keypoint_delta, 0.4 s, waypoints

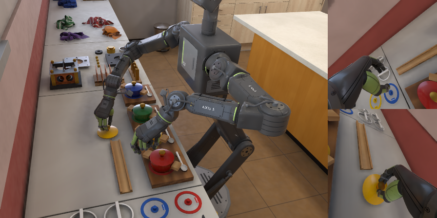R -241 891 1144, 1 100 1, -39 1 -92, 20, tips 14 29 124, 23 64 124, 6 65 125, -10 41 56, -22 41 51. L -32 708 789, 1 100 0, 95 -1 31, 42, tips 15 -18 124, 24 -75 125, 6 -76 125, -10 -40 66, -21 -39 60. Base. Camera 936, 2 56 83, 100 -4 0

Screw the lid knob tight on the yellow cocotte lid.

R500504500509500475493500529t502517495i499493498m500491497r500502499l501499501 L500500500500500500500500500t500500500i500499500m500500500r500500500l500499499 B500500500
